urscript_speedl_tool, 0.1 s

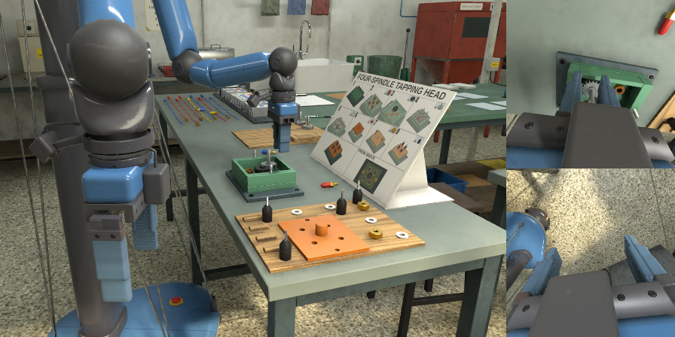R -137 259 420, 0 100 0, -4 0 -100, 94. L 77 324 1113, 0 100 0, 30 0 -95, 26. Base. Camera 415, 0 33 94, 100 0 0

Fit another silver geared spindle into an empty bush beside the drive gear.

speedl(in_tool([0.000, 0.000, 0.000, 0.00, 0.00, 0.00]), a=5) # right
rq_move(0) # right
speedl(in_tool([0.158, -0.161, -0.015, 0.00, 0.00, 0.00]), a=5) # left
rq_move(184) # left
set_base([0.000, 0.000, 0.00])
